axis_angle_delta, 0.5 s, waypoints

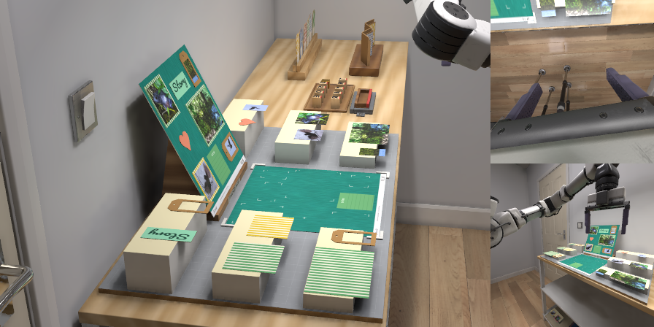R 496 -329 274, 0 0 -100, 0 -100 0, 110. Base. Camera 870 1349 746, 5 -91 -41, -100 -4 -3

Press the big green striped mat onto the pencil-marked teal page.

position: 2.2 6.9 -2.0; rotation: -0.54 -0.03 0.84 11.2; gripper: 7.0
base: 0.0 0.0 0.0
